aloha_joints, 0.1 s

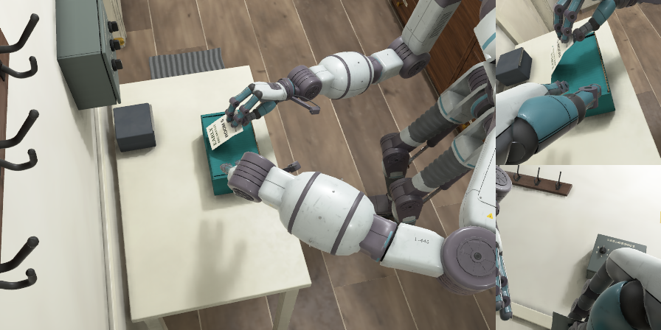R joints 20 6 -25 110 10 -7 5, 678 92 181, 75 51 -42, 44 9 89, 0, tips 22 48 153, 30 64 154, 6 67 154. L joints 78 63 -65 99 92 -73 -31, 646 343 171, -19 19 -96, -42 87 26, 57, tips 88 -108 106, 46 -178 119, 8 -194 121. Torso joints 509. Base. Camera 713 953 1331, -4 -53 -85, -100 6 1
[1.366, 1.092, -1.129, 1.721, 1.599, -1.276, -0.548, 0.48, 0.088, -0.108, 0.106, 0.046, -0.178, 0.119, 0.008, -0.194, 0.121, 0.347, 0.096, -0.443, 1.923, 0.171, -0.120, 0.092, 0.00, 0.022, 0.048, 0.153, 0.030, 0.064, 0.154, 0.006, 0.067, 0.154, 0.509, 0.000, 0.000, 0.000]

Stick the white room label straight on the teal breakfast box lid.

[1.367, 1.090, -1.130, 1.720, 1.597, -1.277, -0.547, 0.48, 0.088, -0.109, 0.107, 0.047, -0.181, 0.114, 0.008, -0.194, 0.121, 0.303, 0.077, -0.445, 1.905, 0.160, -0.057, 0.086, 0.00, 0.023, 0.060, 0.149, 0.029, 0.057, 0.152, 0.006, 0.064, 0.153, 0.509, 0.000, 0.000, 0.000]
